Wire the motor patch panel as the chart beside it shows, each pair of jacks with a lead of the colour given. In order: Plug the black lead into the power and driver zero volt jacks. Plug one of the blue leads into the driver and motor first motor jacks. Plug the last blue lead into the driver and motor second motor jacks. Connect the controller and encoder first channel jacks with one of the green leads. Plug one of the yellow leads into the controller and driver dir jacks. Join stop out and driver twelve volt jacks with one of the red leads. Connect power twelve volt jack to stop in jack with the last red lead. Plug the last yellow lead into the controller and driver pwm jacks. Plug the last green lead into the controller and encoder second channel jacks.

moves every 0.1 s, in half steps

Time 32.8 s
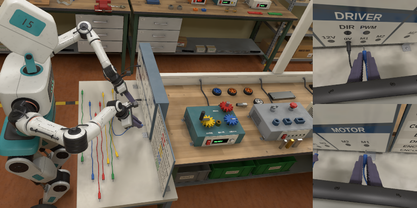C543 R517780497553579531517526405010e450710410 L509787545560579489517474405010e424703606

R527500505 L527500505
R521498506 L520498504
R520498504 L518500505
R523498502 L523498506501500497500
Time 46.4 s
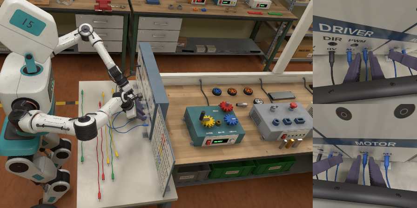C543 R521780513552579531517526405022e457710425 L517784535564571470515450415022e426706605

hold
R496496497 L496498500
R493490495 L489492501
R478476486500504500500 L471478505501496502500
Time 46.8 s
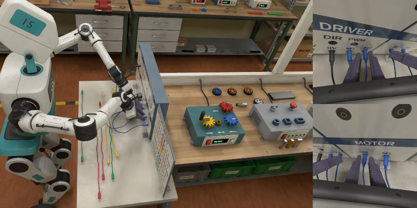C543 R520779512553579531517526405022e456709424 L516783535564571470515450415022e425705606

R458462478500510500500 L452466510502490504500
R441454471498518501500 L435458512503482505500
R431452465495526503500 L424454513504474509500
R434460457494532505500 L424462513507470510500e477446489
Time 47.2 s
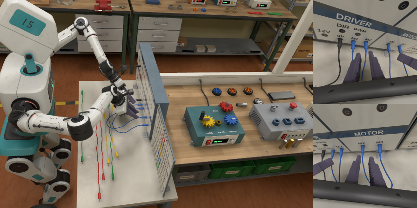C543 R508769506556580523505524403022e452702419 L502774538564574480528453416022e419697610

R445472447494536505500 L432472511508468512500
R461488434494536505500 L448486512508466512500
R475500426494536505500e485480487 L463498516508464512500
R483510419494536505500 L470506517509464513500
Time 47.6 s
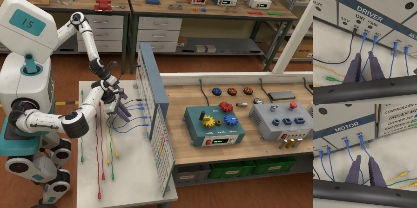C543 R499766492557582504478520405022e449697417 L490770541561579501552460424022e418688603

R488512417494536505500 L472508516508466512500
R488512417494536505500 L474508515508466512500
R486512418493536504500 L473508518508466512500
R486512418493536504500 L472508516508466512500
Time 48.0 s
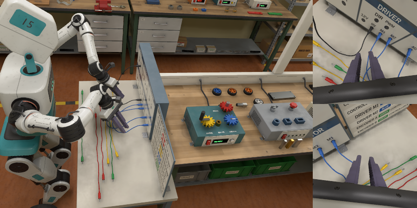C543 R496768474553584486452515414022e446697411 L484772545551584520574470439022e421686594

R486512418494536505500e488500479 L472506516508466512500
R486510418494536505500e486500476 L472506516508466512500
R485510416493536504500e487504478 L469506515508466512500
R484510418493536504500 L471508514507468510500
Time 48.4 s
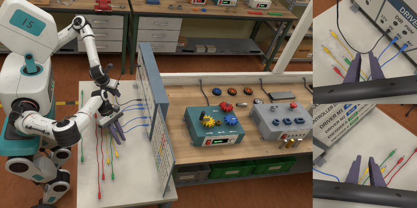C543 R493771455543584469430510430022e443698406 L478773549536586537589480459022e424685586

R484512418495536503500 L471506514507468510500
R484512418495536503500 L469506515508466512500
R483510419494536505500 L471506514508466512500e511504468
R483514424494536505500 L473510513508466512500
